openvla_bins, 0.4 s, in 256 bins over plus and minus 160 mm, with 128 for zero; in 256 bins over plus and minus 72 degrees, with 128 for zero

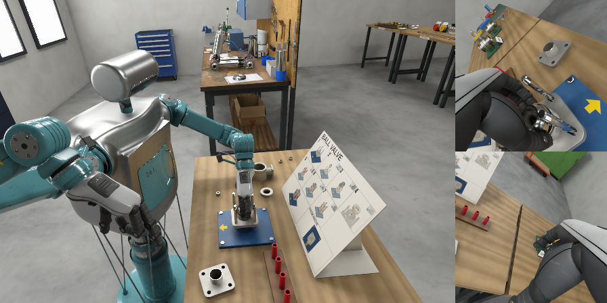R -180 154 512, 5 86 51, 95 11 -29, 72, tips 15 -12 123, 15 105 124, 6 43 74. L 54 195 941, 5 86 50, -6 -50 86, 45, tips 15 -16 125, 21 -76 125, 4 -76 125. Base. Camera 740, -5 -86 -51

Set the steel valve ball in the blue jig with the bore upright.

128 128 128 128 128 128 191 128 128 128 128 128 128 128 128 128 128 128 128 128 128 128 156 128 138 128 128 119 128 128 120 128 128 128 128
